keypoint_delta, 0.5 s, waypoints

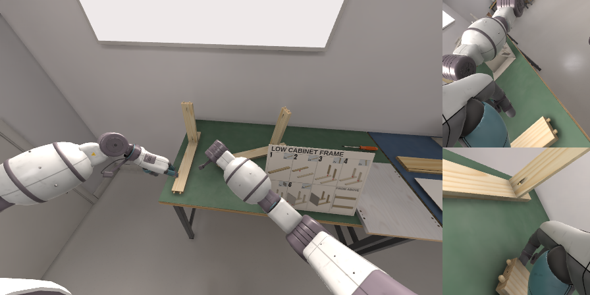R -1 718 585, 33 94 12, -35 1 94, 34, tips 25 20 147, 23 94 145, 9 56 79. L -253 602 411, 3 97 26, -99 0 11, 49, tips 21 -11 153, 22 -105 155, 8 -54 93. Base. Head 2 46. Camera 1538, 0 72 70, 100 0 0

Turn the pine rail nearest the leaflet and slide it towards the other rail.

R505500443493500546482499505t499522495i503482495m500500500 L500500500505501499496501500t500500500i500499500m500500500 B500500500
